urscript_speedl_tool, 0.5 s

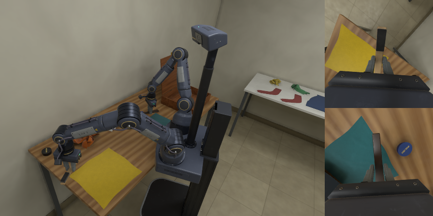R -5 900 1303, 0 100 0, -45 0 90, 27. L -372 839 652, 0 100 0, -100 0 7, 21. Base. Camera 1006, 6 55 83, 99 -11 0

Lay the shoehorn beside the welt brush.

speedl(in_tool([-0.029, -0.083, 0.059, 0.00, 0.00, -0.71]), a=5) # right
rq_move(199) # right
speedl(in_tool([0.000, 0.000, 0.000, 0.00, 0.00, 0.00]), a=5) # left
rq_move(214) # left
set_base([0.000, 0.000, 0.000])
